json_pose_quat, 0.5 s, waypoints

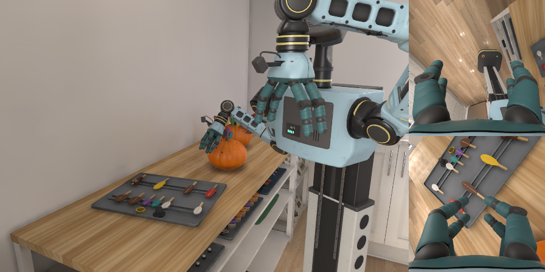R 172 -514 167, 62 11 -77, -20 -93 -30, 25, tips 19 -21 132, 19 21 131, -19 21 131, -19 -21 131. L 449 239 457, 0 0 -100, 0 -100 0, 112, tips 19 66 131, 19 -66 131, -19 -66 131, -19 66 131. Base. Camera 907 668 587, -51 -82 -25, -85 53 -1
{"right": {"position": [0.172, -0.514, 0.167], "rotation": [0.109, -0.930, 0.145, -0.319], "gripper": 0.025, "thumb": [0.019, -0.021, 0.132], "index": [0.019, 0.021, 0.131], "middle": [-0.019, 0.021, 0.131], "ring": [-0.019, -0.021, 0.131]}, "left": {"position": [0.449, 0.239, 0.457], "rotation": [0.000, 1.000, 0.001, -0.001], "gripper": 0.112, "thumb": [0.019, 0.066, 0.131], "index": [0.019, -0.066, 0.131], "middle": [-0.019, -0.066, 0.131], "ring": [-0.019, 0.066, 0.131]}, "base": [0.000, 0.000, 0.000]}

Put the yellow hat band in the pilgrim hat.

{"right": {"position": [0.366, -0.457, 0.111], "rotation": [0.106, -0.974, -0.098, -0.177], "gripper": 0.026}, "left": {"position": [0.450, 0.238, 0.457]}}
